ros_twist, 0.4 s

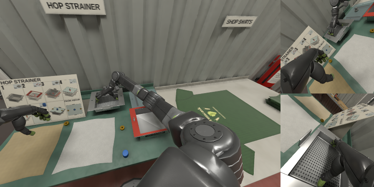R 619 -246 48, 0 0 -100, 50 87 0, 96, tips 12 -22 115, 21 128 108, 5 123 112, -12 129 105, -30 124 85. L 531 103 191, 0 0 -100, -65 76 0, 53, tips 15 -13 124, 21 -81 125, 4 -81 125, -12 -82 122, -27 -84 109. Base. Head -43 39. Camera 67 -59 567, 55 -53 -64, -69 -73 2

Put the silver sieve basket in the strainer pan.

right_twist: {linear: {x: -0.154, y: -0.051, z: 0.145}, angular: {x: 0.00, y: 0.00, z: 0.00}}
right_gripper: {position: 0.096}
right_thumb: {thumb_x: 0.008, thumb_y: -0.002, thumb_z: -0.007}
right_index: {index_x: -0.001, index_y: 0.003, index_z: -0.002}
right_middle: {middle_x: 0.000, middle_y: 0.011, middle_z: -0.013}
right_ring: {ring_x: -0.001, ring_y: 0.003, ring_z: -0.003}
right_little: {little_x: 0.000, little_y: 0.000, little_z: 0.000}
left_twist: {linear: {x: -0.001, y: 0.000, z: 0.001}, angular: {x: 0.00, y: 0.00, z: 0.00}}
left_gripper: {position: 0.054}
left_thumb: {thumb_x: 0.000, thumb_y: 0.000, thumb_z: 0.000}
left_index: {index_x: 0.000, index_y: 0.000, index_z: 0.000}
left_middle: {middle_x: 0.000, middle_y: 0.000, middle_z: 0.000}
left_ring: {ring_x: 0.000, ring_y: 0.000, ring_z: 0.000}
left_little: {little_x: 0.000, little_y: 0.000, little_z: 0.000}
cmd_vel: {linear: {x: 0.000, y: 0.000}, angular: {z: 0.000}}
head: {pan: 0.00, tilt: 0.00}
